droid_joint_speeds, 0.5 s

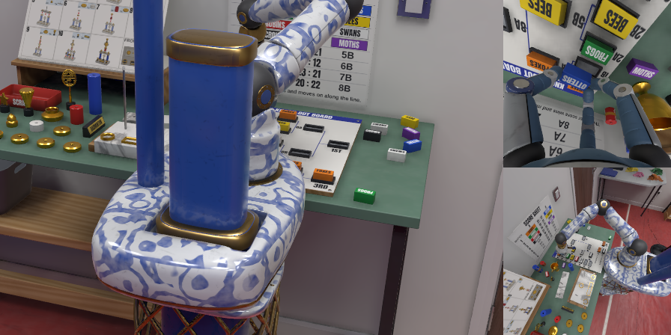R joints -150 -66 -109 98 -79 66 -20, 586 116 68, 21 -3 -98, 11 99 -1, 31, tips 0 -48 147, 9 7 146, -8 7 146. Torso joints 583. Base. Camera -1262 -358 764, 88 23 -43, 27 -96 4

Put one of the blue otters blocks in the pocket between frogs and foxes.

[-0.05, -0.05, -0.02, -0.02, -0.03, -0.03, -0.11, 0.89, 0.000, 0.000, 0.000, 0.000, 0.000, 0.000, 0.000, 0.000, 0.000, 0.000, 0.000, 0.000, 0.000]
